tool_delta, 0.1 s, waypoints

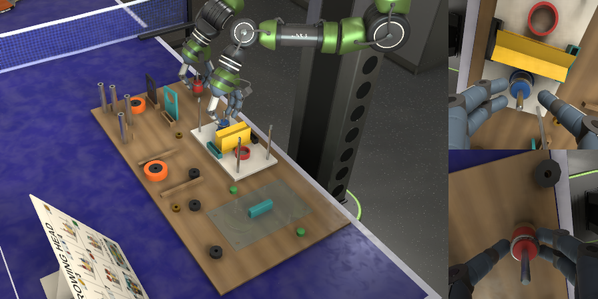R -68 848 1276, 0 100 0, 91 0 42, 29, tips 0 -23 146, 12 23 147, -12 23 147. L 18 805 1054, 1 100 1, -71 1 -71, 34, tips 0 26 145, 12 -26 146, -12 -25 146. Base. Camera 901, 1 66 75, 100 -2 0

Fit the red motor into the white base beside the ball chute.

R500500500500500501481t500517494i500486496m500487496 L541507449500500491493t500498501i500505500m500503501 B500500500
